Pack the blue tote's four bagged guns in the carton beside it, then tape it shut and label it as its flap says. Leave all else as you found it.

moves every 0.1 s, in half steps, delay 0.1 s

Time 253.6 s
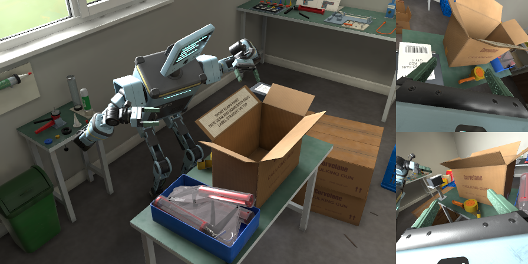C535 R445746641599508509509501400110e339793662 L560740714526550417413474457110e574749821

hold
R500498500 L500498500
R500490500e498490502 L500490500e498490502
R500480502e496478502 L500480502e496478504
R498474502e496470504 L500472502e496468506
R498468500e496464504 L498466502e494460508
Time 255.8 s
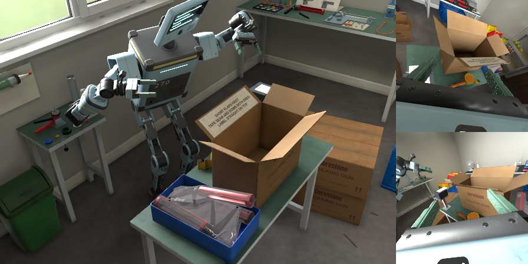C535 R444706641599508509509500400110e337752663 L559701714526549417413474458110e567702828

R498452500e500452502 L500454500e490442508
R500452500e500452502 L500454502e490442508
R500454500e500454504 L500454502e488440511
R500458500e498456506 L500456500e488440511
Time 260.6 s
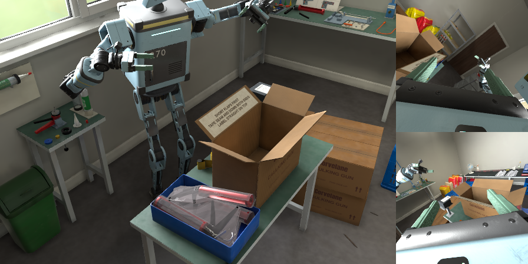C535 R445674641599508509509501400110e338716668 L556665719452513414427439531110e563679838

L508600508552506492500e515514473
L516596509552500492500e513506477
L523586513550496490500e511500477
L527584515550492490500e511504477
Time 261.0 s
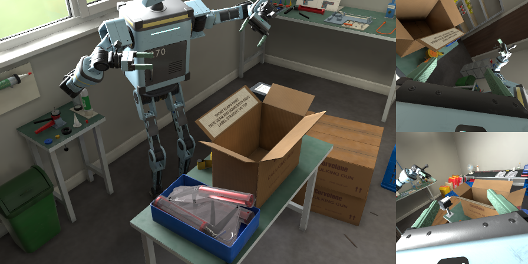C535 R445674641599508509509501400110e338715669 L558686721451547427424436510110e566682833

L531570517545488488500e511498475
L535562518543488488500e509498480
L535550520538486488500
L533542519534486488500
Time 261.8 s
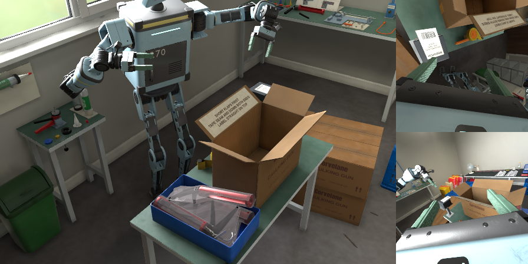C535 R445674641599508509509501400110e338716669 L572708728472585456418455465110e569682825

L510506508508494496500
L504504504504498498500
hold
hold
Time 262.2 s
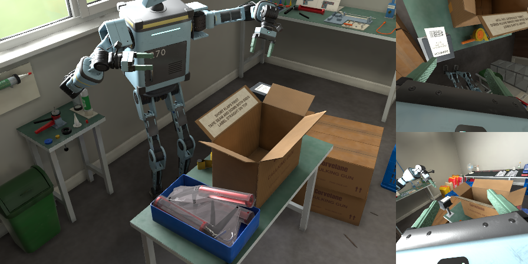C535 R445674641599508509509501400110e338716668 L574709730476588460418459460110e569681824

hold
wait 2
R502504500502500504500
R504508502502500508500
R506510502504498510500
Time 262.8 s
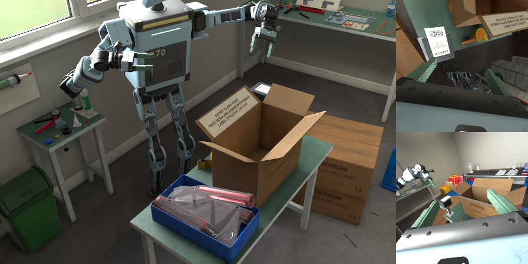C535 R445675641599510509509502400110e338715668 L574709730476588460418459460110e569681824

R508512504505498514500e496474492
R508518502507500518500e492468492
R504522500507500522500e492462490
R502528496509502524500e492460490
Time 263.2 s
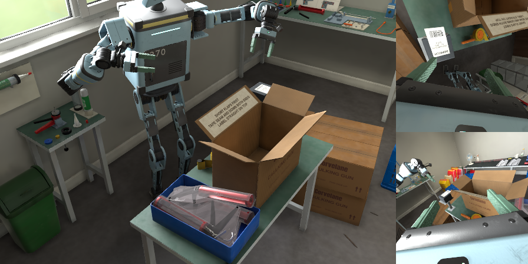C535 R447678641597521511509507401110e337710667 L574709730476588460418459460110e569681824

R496528492509504526500e490456492
R487532489511506530500e488454495
R479536483513510531500e486452499
R471538477514516533500e482452503
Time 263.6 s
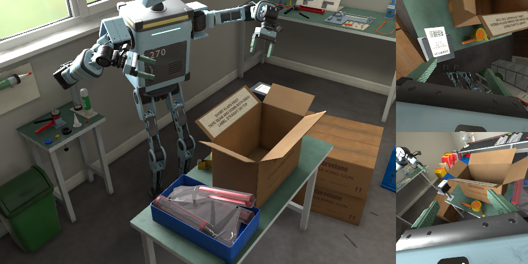C535 R445685639591540510504516401110e335701665 L574709730476588460418459460110e569681824

R463538474514518533500e478452507
R453540470515522531500e476454511
R440536467517526531500e473458517
R430534467517528529500e473462521 L500498500
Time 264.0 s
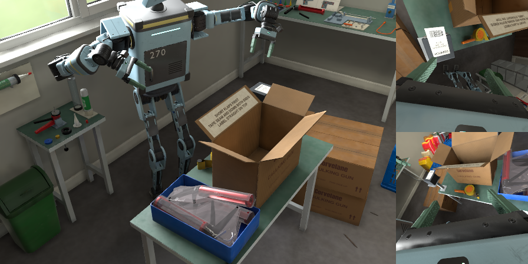C535 R436693633580560503484526405110e331691666 L574709730476588460418459460110e569681824

R424534467517530527500e471466525
R420534468519532525500e469472527
R417532472521534523500e469478529
R417532476521534521500e473486527
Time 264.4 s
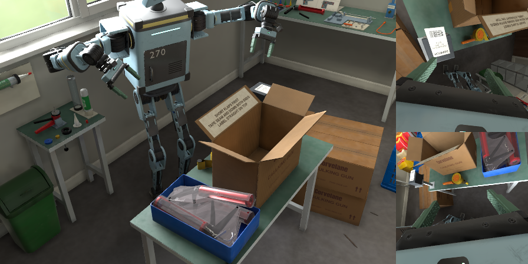C535 R419700626566575496457533416110e324683672 L574709730476588460418459460110e569681824

R417528482519534517500e473490531
R419530486519532515500
R425528489519530513500
R434528493518528509500
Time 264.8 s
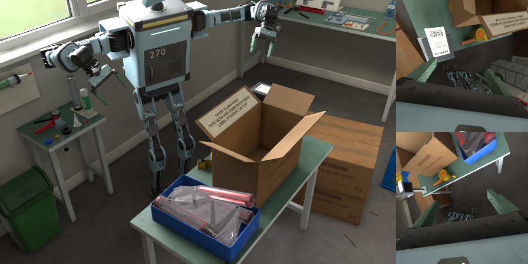C535 R402707623555583492434537435110e318681679 L574709730476588460418459460110e569681824

R442524497516526507500e481502525
R450522500514522505500e485510521 Le500506498
R460520502512516505500e489510517
R470510501508512504500e491506512 Le498498502
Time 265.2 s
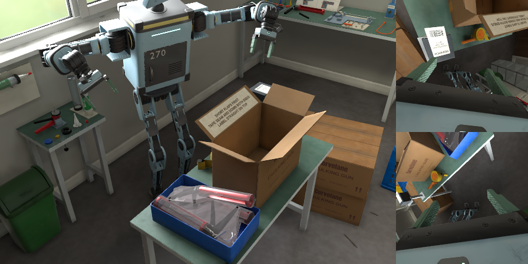C535 R390712622549587493422540453110e314682684 L574709730476588460418459460110e570682824

R478514503506510504500e492504508
R488506501504506502500e494502506
R494504500e496500502
R500500500500500500500e498500500
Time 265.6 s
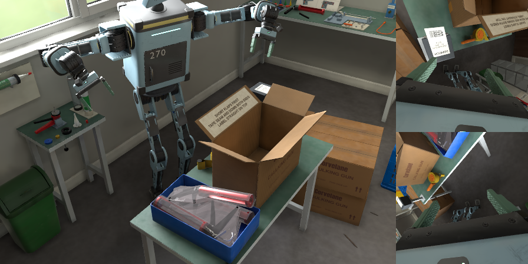C535 R385714623547588494418541460110e313683686 L574709730476588460418459460110e570681824

Re498500500
hold
hold
B504499503
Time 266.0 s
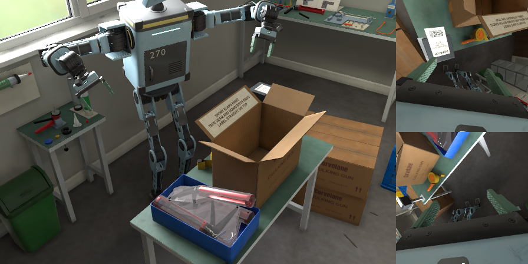C535 R385714623547588493418541459110e313683686 L574709730476588460418459460110e569681824

B512496508
B521493515
R502504492 B531490522
B540488528
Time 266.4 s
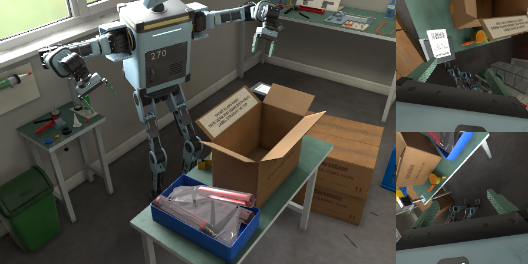C535 R391713615547588494420541457110e316683679 L576709728477588459419459457110e569681822

B548486533
B554484537
B559483541
B563482544
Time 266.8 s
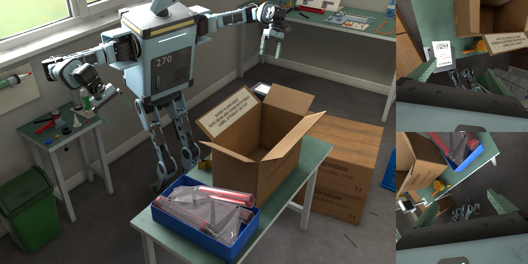C535 R414714590548588500424541449110e331683648 L586709721481588457424459449110e569681815

B565482545
B566482545
B565482545
B562482543
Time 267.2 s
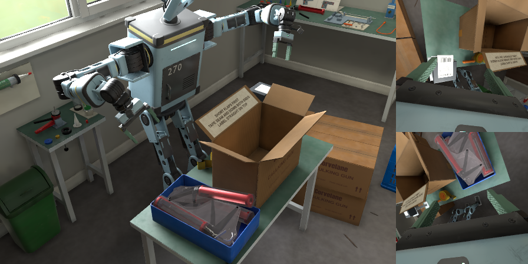C535 R448714560547588506432541439110e357683607 L600709714488588455432459439110e571681805

B558483540
B552485536
B545487532
B538489527
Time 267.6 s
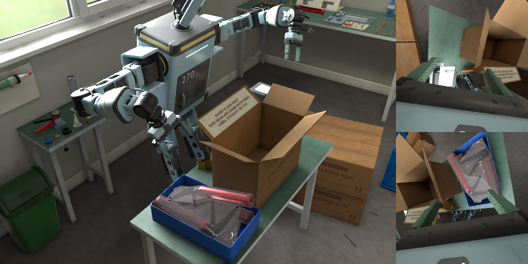C535 R480714539546588512440541431110e386683573 L613709709493588454439459432110e573681796

B529491521
B519494514
B510497507
hold
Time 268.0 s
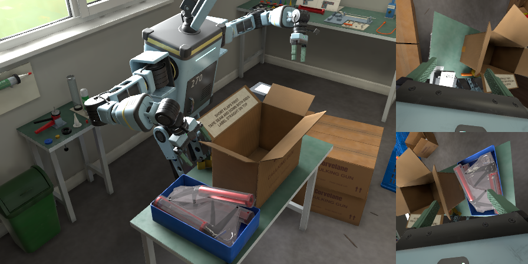C535 R496714530545588515444541428110e402683557 L620709708495588454443459428110e575681792

hold
hold
hold
hold
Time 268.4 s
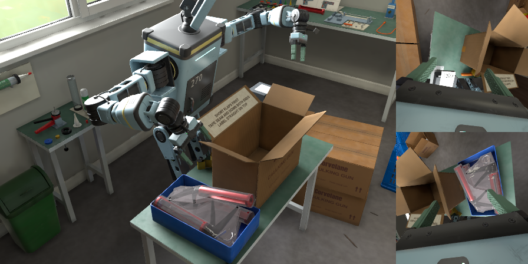C535 R496714531545588514444541428110e403683557 L619709709496588453443459428110e575681792

hold
hold
R500506504500500500478
R511538514
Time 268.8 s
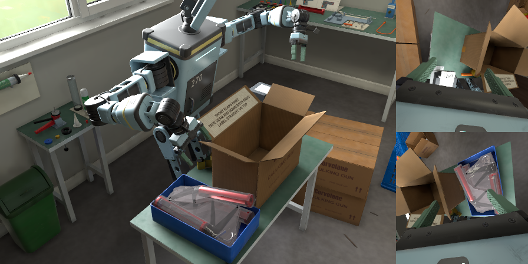C535 R496714531545588514444541428108e403683556 L619709709495588453443459428110e575681792

R519572525
R526586533
R528584537
R534574544
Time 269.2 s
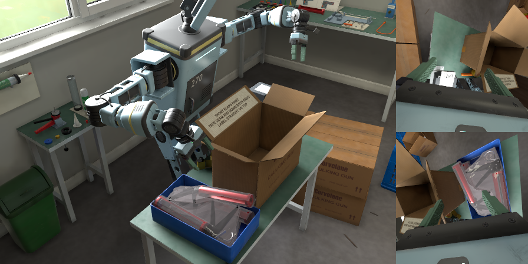C535 R500729536545588514444541428088e403683557 L619709709495588453443459428110e575681792

R541556554
R549518564
R551484568500498500500
R545470558
